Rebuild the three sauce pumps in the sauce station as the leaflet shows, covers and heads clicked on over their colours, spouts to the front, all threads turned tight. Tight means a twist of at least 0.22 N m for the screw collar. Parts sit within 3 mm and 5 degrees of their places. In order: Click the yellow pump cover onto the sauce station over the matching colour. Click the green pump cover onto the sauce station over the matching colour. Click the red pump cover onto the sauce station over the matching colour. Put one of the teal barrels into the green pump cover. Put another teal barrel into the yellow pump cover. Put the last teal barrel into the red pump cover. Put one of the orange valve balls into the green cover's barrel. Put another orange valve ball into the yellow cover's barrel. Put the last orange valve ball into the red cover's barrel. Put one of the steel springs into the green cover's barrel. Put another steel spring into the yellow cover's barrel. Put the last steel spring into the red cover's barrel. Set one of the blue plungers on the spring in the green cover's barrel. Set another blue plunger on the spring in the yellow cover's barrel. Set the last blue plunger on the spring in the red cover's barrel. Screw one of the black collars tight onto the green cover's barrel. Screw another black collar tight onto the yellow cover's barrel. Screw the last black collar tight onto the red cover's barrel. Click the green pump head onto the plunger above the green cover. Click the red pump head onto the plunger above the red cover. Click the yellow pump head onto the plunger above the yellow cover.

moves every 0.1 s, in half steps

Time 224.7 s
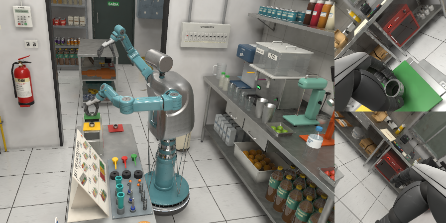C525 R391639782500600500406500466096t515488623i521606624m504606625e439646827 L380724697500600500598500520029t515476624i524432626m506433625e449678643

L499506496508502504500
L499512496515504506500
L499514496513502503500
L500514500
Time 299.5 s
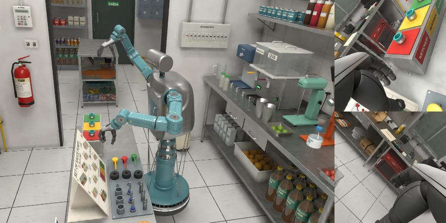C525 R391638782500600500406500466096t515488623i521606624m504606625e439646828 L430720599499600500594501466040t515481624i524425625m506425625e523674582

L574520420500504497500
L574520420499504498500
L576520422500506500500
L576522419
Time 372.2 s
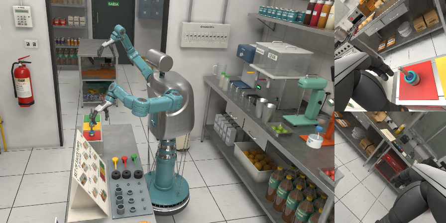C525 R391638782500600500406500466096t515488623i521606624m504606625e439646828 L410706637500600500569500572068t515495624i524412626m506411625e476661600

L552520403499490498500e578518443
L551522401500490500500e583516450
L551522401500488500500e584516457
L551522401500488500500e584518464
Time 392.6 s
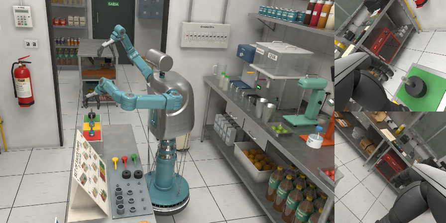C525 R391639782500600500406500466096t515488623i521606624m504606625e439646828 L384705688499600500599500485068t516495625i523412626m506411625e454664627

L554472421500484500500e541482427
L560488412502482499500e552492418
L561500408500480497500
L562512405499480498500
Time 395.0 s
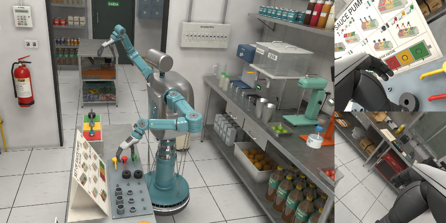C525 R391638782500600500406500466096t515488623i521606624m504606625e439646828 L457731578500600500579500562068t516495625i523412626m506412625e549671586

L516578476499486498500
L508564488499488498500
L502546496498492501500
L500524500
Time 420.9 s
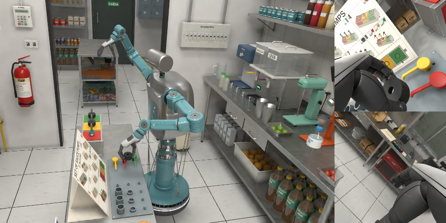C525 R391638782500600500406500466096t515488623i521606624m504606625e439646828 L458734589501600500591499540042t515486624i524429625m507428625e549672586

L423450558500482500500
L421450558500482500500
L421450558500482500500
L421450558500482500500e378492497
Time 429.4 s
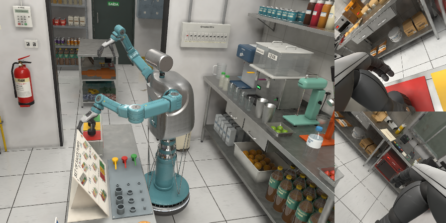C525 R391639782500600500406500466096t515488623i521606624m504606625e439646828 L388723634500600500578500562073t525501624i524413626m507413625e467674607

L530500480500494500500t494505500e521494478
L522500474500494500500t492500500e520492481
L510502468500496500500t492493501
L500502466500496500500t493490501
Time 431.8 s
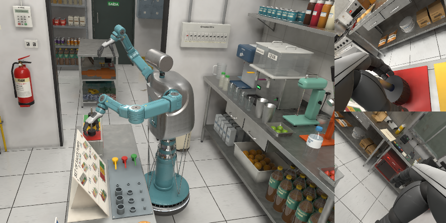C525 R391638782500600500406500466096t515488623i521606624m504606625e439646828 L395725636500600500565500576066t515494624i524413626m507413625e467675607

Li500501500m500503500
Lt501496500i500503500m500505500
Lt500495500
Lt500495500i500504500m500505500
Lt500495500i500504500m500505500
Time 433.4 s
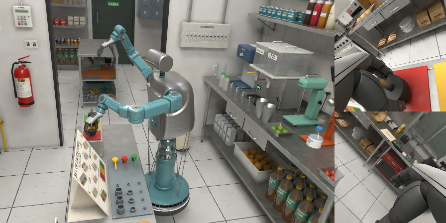C525 R391638782500600500406500466096t515488623i521606624m504606625e439646828 L395725636500600500565500576041t515482624i524425625m506427625e467675607

L498500501500528500500
L498500501500536500500
L500500503500536500500
L500500503500536500500
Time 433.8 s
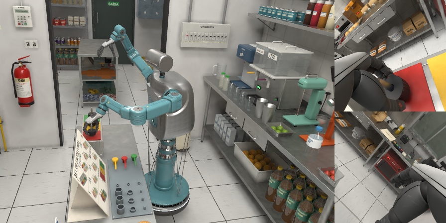C525 R391638782500600500406500466096t515488623i521606624m504606625e439646828 L394725636500600500581500559041t515482624i524425625m507427625e471675603

L500500503500536500500e522494479
L500500503501536502500
L501500502501536502500
L501500502500536500500
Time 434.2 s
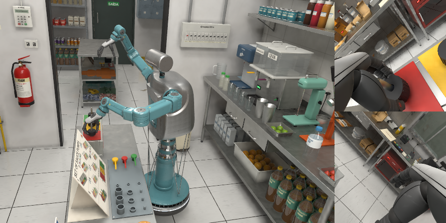C525 R391639782500600500406500466096t515488623i521606624m504606625e439646828 L394725636500600500592500539041t514482624i524425625m507427625e476675599

L500500503500536500500
L501500504502536499500
L501500504502536499500
L503500503501536502500
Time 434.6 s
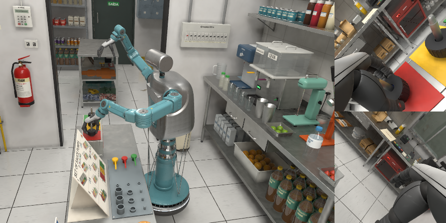C525 R391638782500600500406500466096t515488623i521606624m504606625e439646828 L394725636500600500600500510041t514482624i524425625m507427625e479675596

L503498503501536502500e514496491
L503498503500538500500
L501498504500538500500t505468491m499517494
L503500503502536499500
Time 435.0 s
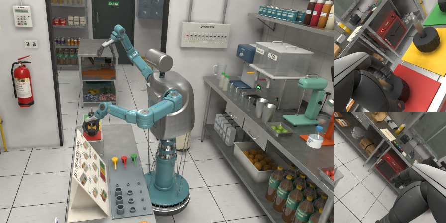C525 R391639782500600500406500466096t515488623i521606624m504606625e439646828 L394725636500600500598500483041t514482624i524425625m506427625e481675595

L503498503502536499500
L503498503500536500500
L504498505500536500500
L504498505500536500500
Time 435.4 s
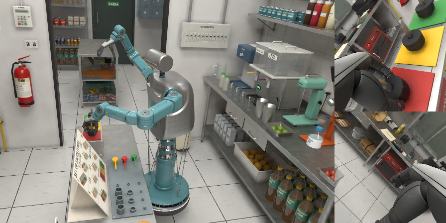C525 R391639782500600500406500466096t515488623i521606624m504606625e439646828 L394725636500600500591500458041t514482624i524425626m506427625e481676595

L504498505502536499500
L504498505502536499500
L504498505502536499500
L505498503500538500500e483502511
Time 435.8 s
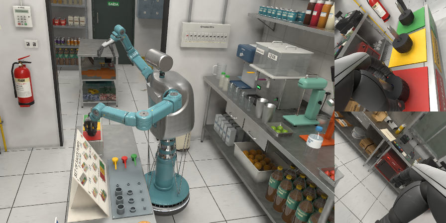C525 R391639782500600500406500466096t515488623i521606624m504606625e439646828 L394725636500600500576500436041t514482624i523425626m506427625e479678597

L505498503500538500500
L505498503500536497500
L505498503500536497500
L505498503500536500500
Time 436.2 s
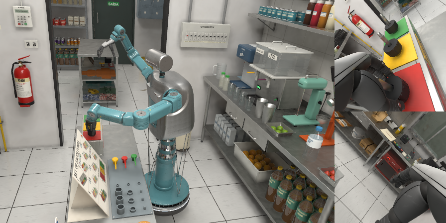C525 R391639782500600500406500466096t515488623i521606624m504606625e439646828 L394725636500600500557500418041t513482624i523425626m506427625e475679600

L505498503500536500500
L505498503500538497500
L505498503500538497500
L507498502502538499500
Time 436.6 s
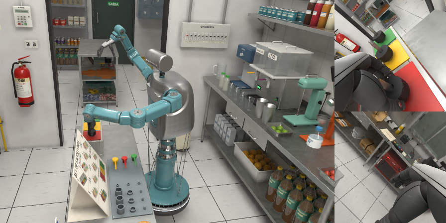C525 R391639782500600500406500466096t515488623i521606624m504606625e439646828 L394725636500600500533500406041t515482624i523425626m505427625e469680606

L508498504502534499500
L508498504499522498500
L508498504499510498500
hold
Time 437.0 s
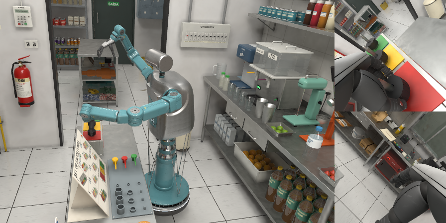C525 R391639782500600500406500466096t515488623i521606624m504606625e439646828 L394725636499600500518500402041t518483624i523425626m505428625e465680610

hold
Lt499467490
hold
hold
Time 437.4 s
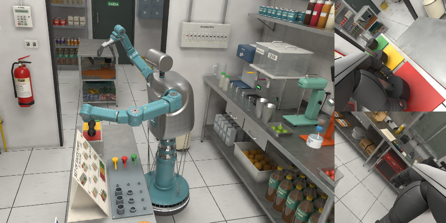C525 R391639782500600500406500466096t515488623i521606624m504606625e439646828 L394725636499600500518500402041t518483624i523425626m505428625e465680610

hold
hold
Lt498467491
hold
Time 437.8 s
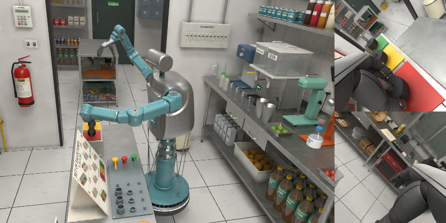C525 R391639782500600500406500466096t515488623i521606624m504606625e439646828 L394725636499600500518500402041t517483624i523425626m504428625e465680610

Lt498470492i499516496m501514495
L508498501t499486498i500507499m501506498
L508496501t501500500i500499500m500499500
L508494501t501501500
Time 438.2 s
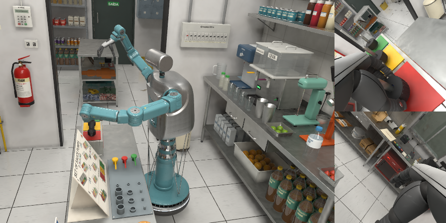C525 R391639782500600500406500466096t515488623i521606624m504606625e439646828 L394725636499600500518500402043t517484625i524425626m504427626e465680610

Lt501501500i500498500m500499500
L509480498500506497500t501501500i500498500m500499500
L512462495500508497500t500503500i500496500m500497500
L526460491500512500500t499508500i500491500m501491499e513478481
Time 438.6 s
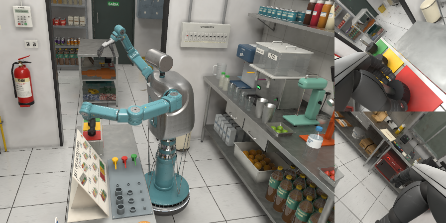C525 R391639782500600500406500466096t515488623i521606624m504606625e439646828 L396721636500600500514500401048t517486625i523422626m504423626e465678610

L550474485500518500500t498507500m502489499e532486463
L572492477500522500500t498504500i500495500m502493500
L589508473500526500500m501498500
L598520471502530499500
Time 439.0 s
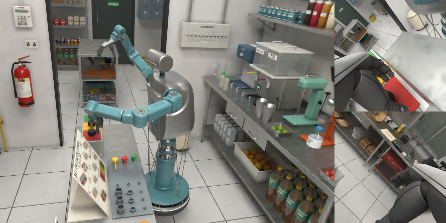C525 R391639782500600500406500466096t515488623i521606624m504606625e439646828 L407718632499600500502500400062t516492625i523415626m506414625e475677599

L602528470500530497500
L601536468500530497500
L601540468502532499500e570512463
L599540470502532499500e570508468
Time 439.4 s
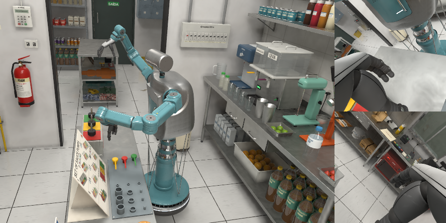C525 R391639782500600500406500466096t515488623i521606624m504606625e439646828 L431725625499600500476500403062t515492625i523415626m506415625e491681590

L598542471500530497500e569508474
L598544471499530498500
L597544469500532500500
L589544473502530499500
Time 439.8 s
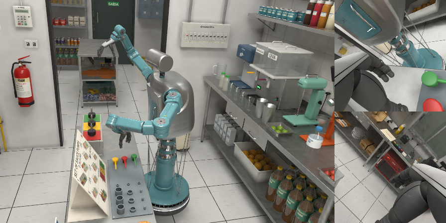C525 R391639782500600500406500466096t515488623i521606624m504606625e439646828 L452734619499600500455499411062t515492625i523415626m506415625e506683585

L579542476500526497500
L558538483499520498500
L535534489500514500500
L516522494
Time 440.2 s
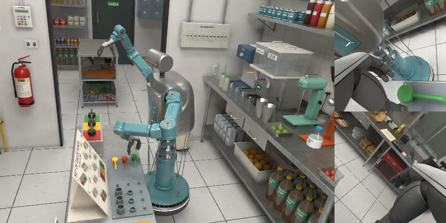C525 R391638782500600500406500466096t515488623i521606624m504606625e439646828 L465743615500600500442500419062t515492625i523415626m506415625e515684584

hold
L500502500
hold
Lt500499500m501501500
L498510501t500495500i500504500m501505500
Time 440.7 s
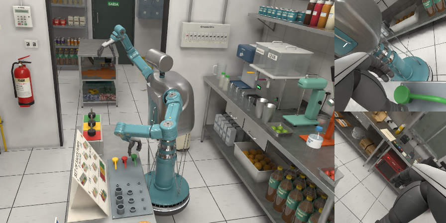C525 R391638782500600500406500466096t515488623i521606624m504606625e439646828 L465744615500600500441500419062t515492625i523415626m506415625e515684584

L495522504
L495528504500502500500i500504500m500505500
L498528501t500496500i500505500m500505500
L500522500i500505500m500505500
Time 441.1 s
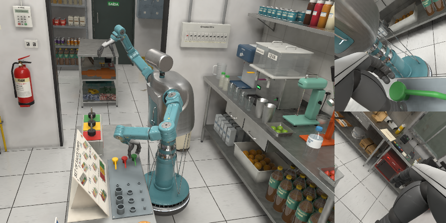C525 R391639782500600500406500466096t515488623i521606624m504606625e439646828 L465750615500600500441500420050t515486625i523421626m507422625e514686584

L500512500t500496500i500505500m500505500
L500504500t500496500i500505500m500505500
L500502500t500496500i500506500m500505500
Lt500496500i500506500m500505500
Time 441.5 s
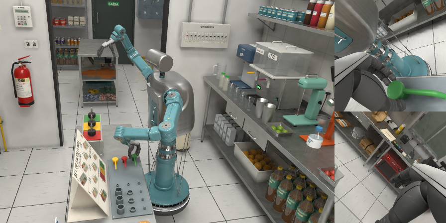C525 R391638782500600500406500466096t515488623i521606624m504606625e439646828 L465751615500600500441500420039t515482625i523427626m507428625e514687584

Lt500496500i500506500m500505500
Lt500495500i500506500m500505500
Lt500495500i500506500m500505500
Lt500500499i500501500m500506500
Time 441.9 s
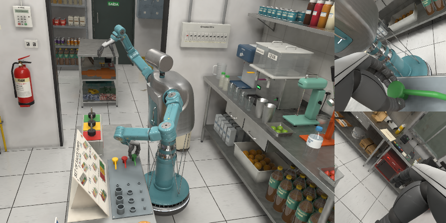C525 R391638782500600500406500466096t515488623i521606624m504606625e439646828 L465751615500600500441500420032t515479625i524432626m507432626e514687584

Lt500492499i500505499m500503499
Lt501482496i499509497m499507497
Lt502472492i498514496m499511495
L500486500500498500500t502473492m499512495
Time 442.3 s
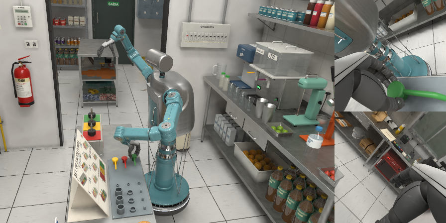C525 R391639782500600500406500466096t515488623i521606624m504606625e439646828 L465751615500600500441500419029t515477624i524433626m506433625e514687584

L498466501500496500500t503472492i498515496m499513495
L487446513500488500500
L469434528500476500500m500513495e487478497
L450434546500468500500
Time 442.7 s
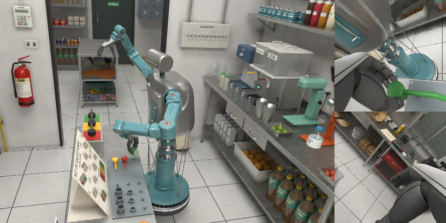C525 R391639782500600500406500466096t515488623i521606624m504606625e439646828 L460739619500600500451500413029t515477624i524433626m506434625e513684584

L436442561502464499500
L428452570502462499500
L425456570500460500500
L425458570500462500500
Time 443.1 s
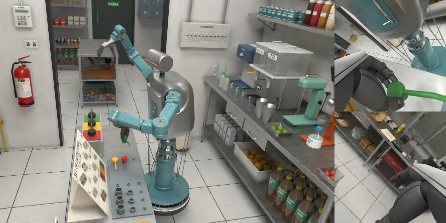C525 R391638782500600500406500466096t515488623i521606624m504606625e439646828 L445728634500600500478500403029t515477625i524433626m507434625e503683586

L424458571500462500500e442486517
L425458572501462502500
L425458572501462502500
L425458570501460502500
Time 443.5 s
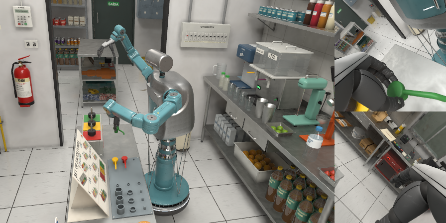C525 R391638782500600500406500466096t515488623i521606624m504606625e439646828 L429719649501600500505500400029t515477625i524433626m507434625e490680590

L425460570500460500500
L424460571500462500500e440472537
L424458571500462503500
L424458571500462503500
